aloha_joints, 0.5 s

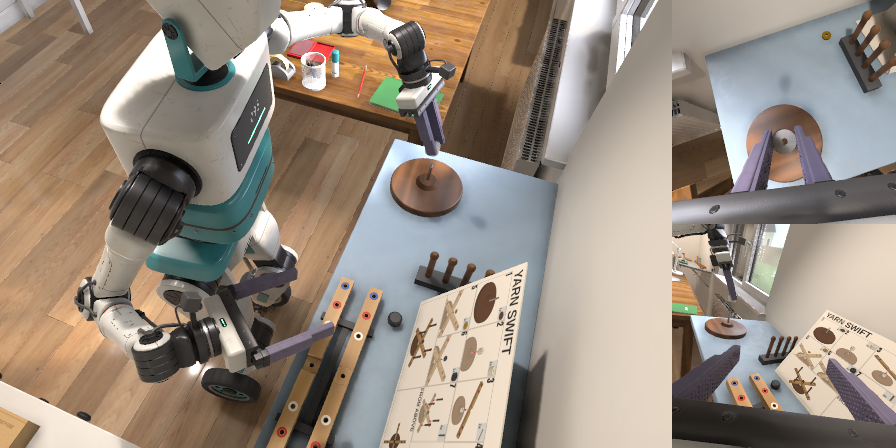R joints -33 7 57 144 -73 79 -63, 309 -264 1049, 75 64 -19, 66 -72 19, 128. L joints 63 55 -52 120 -111 91 36, 492 219 1005, 40 -15 -91, -34 -94 0, 32. Torso joints 383. Base. Camera 435 -624 1810, -12 57 -81, 98 22 1
[1.107, 0.960, -0.905, 2.089, -1.937, 1.584, 0.624, 0.25, -0.571, 0.126, 0.998, 2.511, -1.281, 1.372, -1.101, 1.00, 0.383, 0.000, 0.000, 0.000]

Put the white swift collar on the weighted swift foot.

[0.994, 1.030, -0.926, 2.082, -1.999, 1.456, 0.570, 0.17, -0.571, 0.126, 0.998, 2.511, -1.281, 1.372, -1.101, 1.00, 0.384, 0.000, 0.000, 0.000]
